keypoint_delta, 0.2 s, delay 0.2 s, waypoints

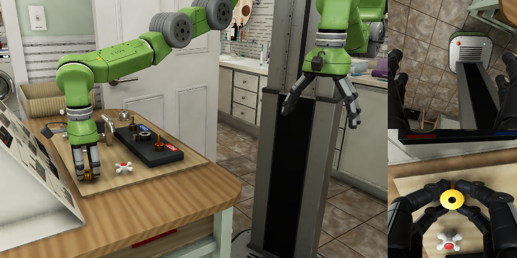R -270 381 723, 0 100 0, -44 0 90, 7, tips 19 -11 145, 18 12 145, -18 12 146, -18 -12 145. L 286 207 683, 0 100 0, -79 0 61, 126, tips 18 74 147, 18 -74 147, -18 -74 147, -18 74 147. Base. Camera 406, 0 34 94, 100 -1 0

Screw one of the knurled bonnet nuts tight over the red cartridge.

R522453517499500506502500492t499513494i500481491m500479490r500520491 L500500501499500499499500499 B500500500
